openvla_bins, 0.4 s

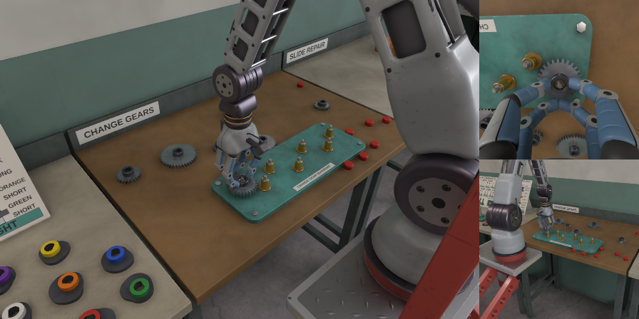R -4 37 853, 0 78 62, -75 41 -52, 23, tips 18 -18 146, 18 21 146, -18 5 141, -18 -5 141. Base. Camera 608, 0 -78 -62

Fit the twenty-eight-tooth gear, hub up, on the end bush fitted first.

128 131 130 128 128 128 15 128 128 128 128 128 128 128 128 128 128 128 128 128 128 128
